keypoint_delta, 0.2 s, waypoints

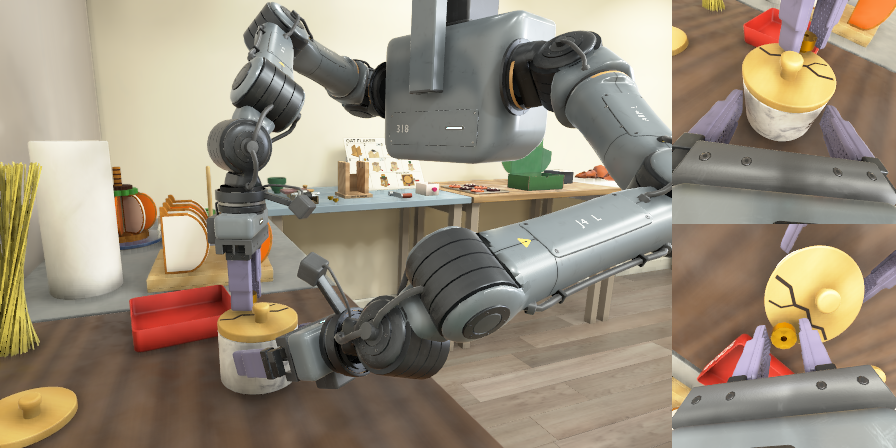R -127 225 574, 0 100 0, -7 0 -100, 37. L -75 270 506, -65 39 65, 70 -1 71, 94. Base. Camera 324, 0 21 98, 100 0 0

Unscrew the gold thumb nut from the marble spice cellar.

R500500500503500504498500495 L500500500 B500500500
